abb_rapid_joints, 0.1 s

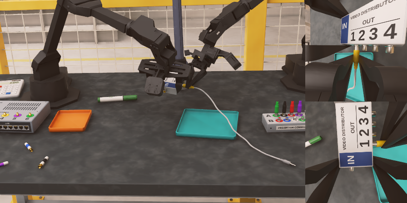R joints 51 31 74 27 89 69, 276 -61 897, -48 12 -87, 36 93 -7, 55. L joints 68 14 103 -8 31 139, 266 5 902, 27 -47 -84, -85 29 -44, 10. Camera 1511 -137 1389, -92 2 -39, 4 100 -4
T_ROB_R: MoveAbsJ [50.7,31.4,73.9,26.7,88.6,69.1], vmax, fine, tool0;
T_ROB_R: g_MoveTo 54.7;
T_ROB_L: MoveAbsJ [67.7,13.7,102.6,-7.6,31.0,139.4], vmax, fine, tool0;
T_ROB_L: g_MoveTo 9.5;

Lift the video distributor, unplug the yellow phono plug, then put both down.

T_ROB_R: MoveAbsJ [50.7,31.4,74.3,26.8,88.3,68.3], vmax, fine, tool0;
T_ROB_R: g_MoveTo 50.3;
T_ROB_L: MoveAbsJ [67.6,13.7,102.9,-7.4,30.9,139.1], vmax, fine, tool0;
T_ROB_L: g_MoveTo 4.9;
